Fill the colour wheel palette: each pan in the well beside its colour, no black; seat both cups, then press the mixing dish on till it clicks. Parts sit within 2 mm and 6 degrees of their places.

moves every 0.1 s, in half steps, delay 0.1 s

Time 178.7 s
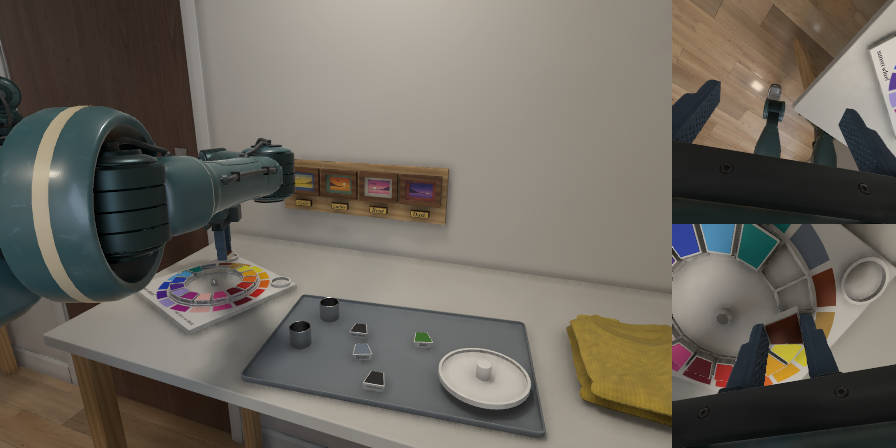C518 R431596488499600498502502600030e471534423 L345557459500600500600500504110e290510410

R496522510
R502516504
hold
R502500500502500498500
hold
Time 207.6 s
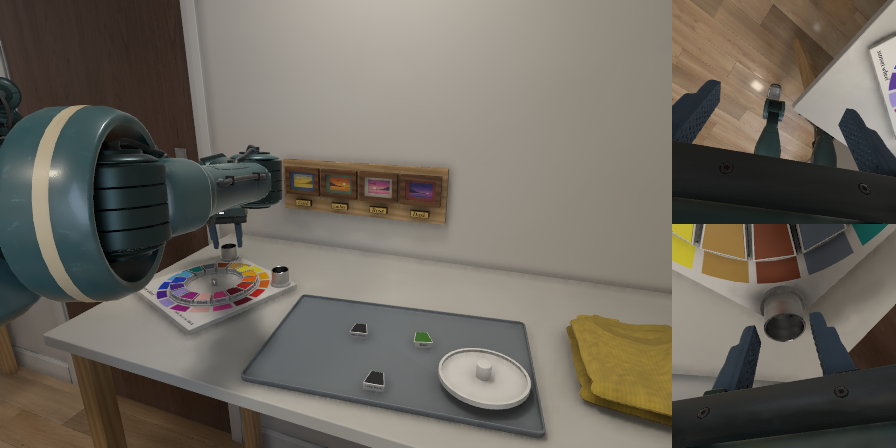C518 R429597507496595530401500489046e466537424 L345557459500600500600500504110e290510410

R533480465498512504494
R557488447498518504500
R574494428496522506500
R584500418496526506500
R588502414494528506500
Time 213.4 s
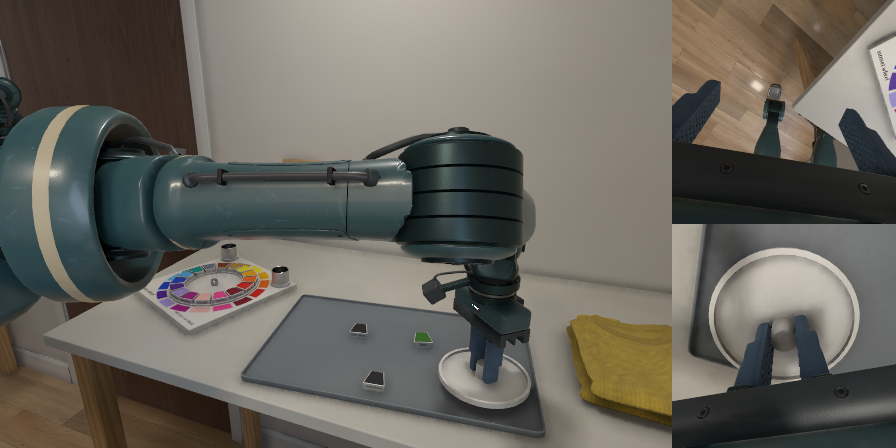C518 R552602388500600500469500595021e520519326 L345557459500600500600500504110e290510410

R498446502
R490454508e496500488
R472464521
R449476535
R423488552
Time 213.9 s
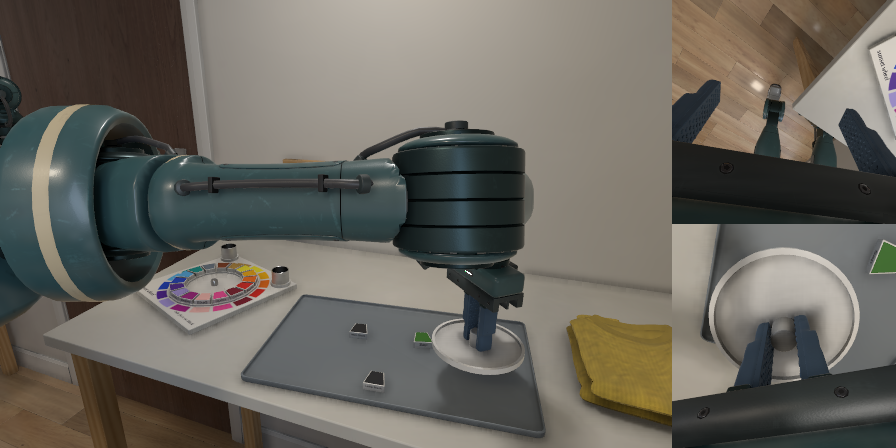C518 R548590391500600500469500595021e519518323 L345557459500600500600500504110e290510410

R405496562
R400498568
R398500568e515518552
R398500568
R398500568
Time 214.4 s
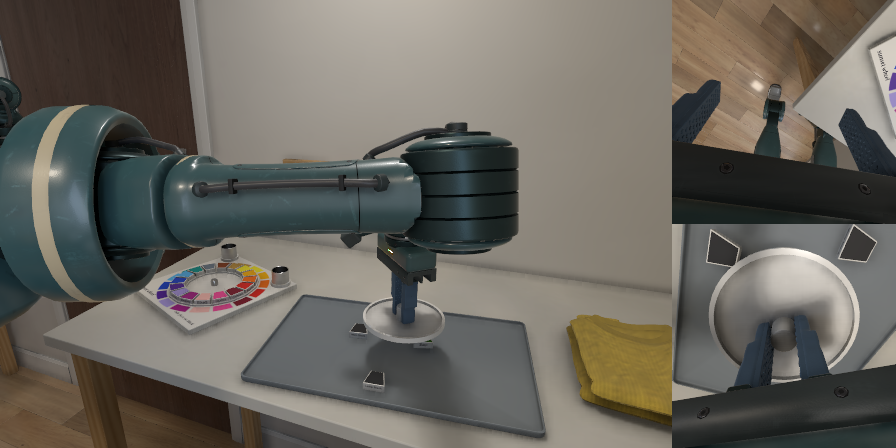C518 R522589408500600499469501595021e522519333 L345557459500600500600500504110e290510410

R398500568500500502500
R398500568
R398500568
R398500568
R400498568
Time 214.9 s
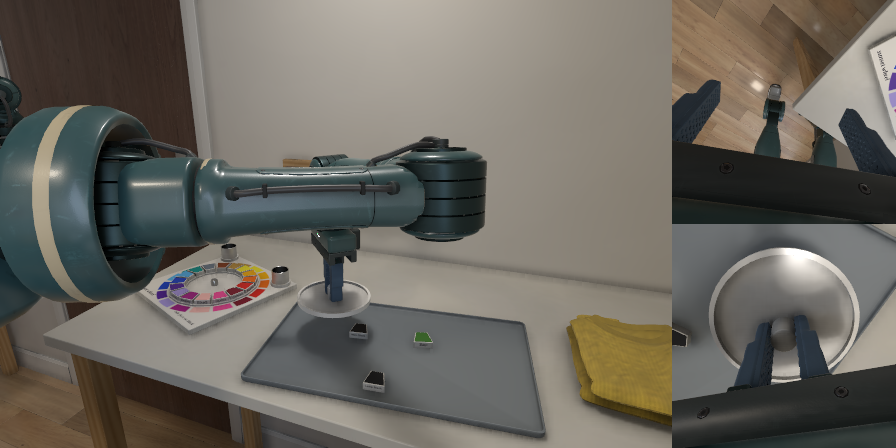C518 R494589427500600499469501595021e524525356 L345557459500600500600500504110e290510410

R400498568e473518609
R398500568
R400500568
R400500568
R398498570
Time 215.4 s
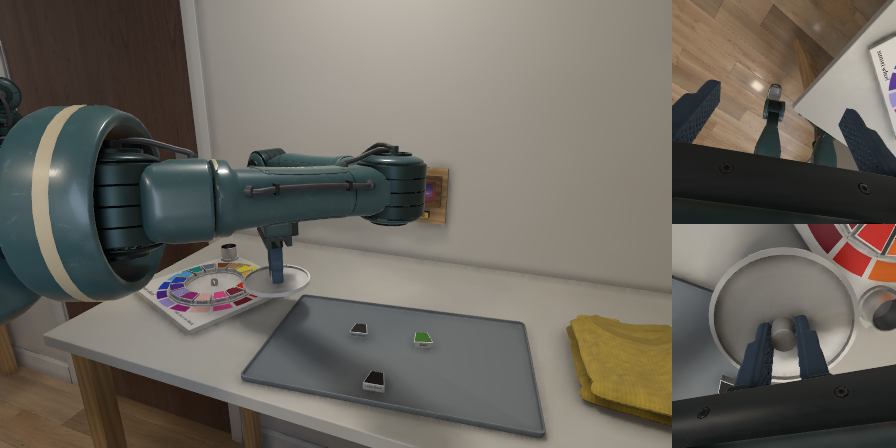C518 R466589446500600499469501595021e516531385 L345557459500600500600500504110e290510410

R398500570
R400500568
R402502566
R407506562502498500500
R427514550
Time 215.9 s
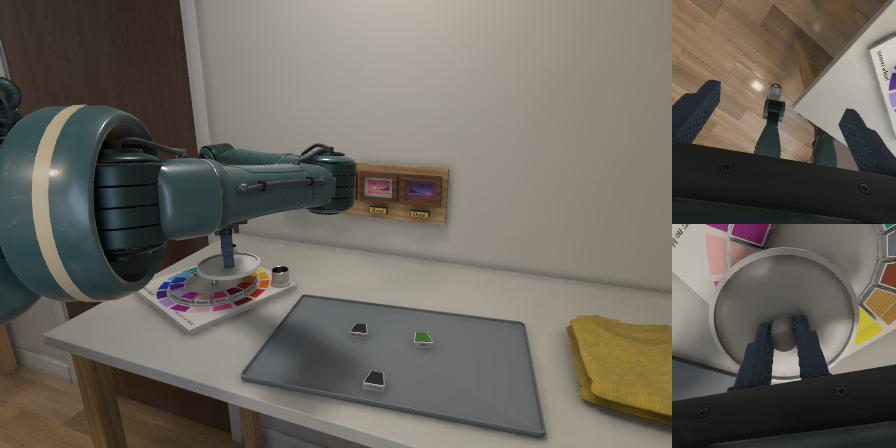C518 R438590464500600499469501595021e495535410 L345557459500600500600500504110e290510410

R451518535
R476522519
R492524506
R500516500
hold
